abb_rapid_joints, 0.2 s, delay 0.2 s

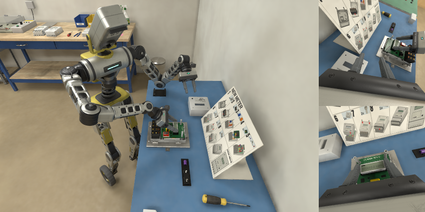R joints 82 14 -105 93 -145 39 64, 515 108 962, 54 55 -63, 71 -70 0, 69. L joints 13 27 27 124 59 -100 159, 441 323 1063, 66 -38 -65, -50 -87 0, 44. Torso joints 469. Base. Camera 1007 -485 1737, -56 53 -64, 69 72 0
T_ROB_R: MoveAbsJ [82.1,14.1,-104.7,92.9,-145.1,38.8,63.6], vmax, fine, tool0;
T_ROB_R: g_MoveTo 68.7;
T_ROB_L: MoveAbsJ [13.1,27.2,26.9,123.5,59.2,-100.3,158.6], vmax, fine, tool0;
T_ROB_L: g_MoveTo 43.8;
Set_torso [468.6];
Set_base [0.0,0.0,0.0];

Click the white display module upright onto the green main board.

T_ROB_R: MoveAbsJ [80.3,13.6,-105.0,91.3,-146.3,37.9,63.6], vmax, fine, tool0;
T_ROB_R: g_MoveTo 58.7;
T_ROB_L: MoveAbsJ [13.3,27.3,26.7,123.1,59.2,-100.3,158.5], vmax, fine, tool0;
Set_base [0.2,0.0,0.0];
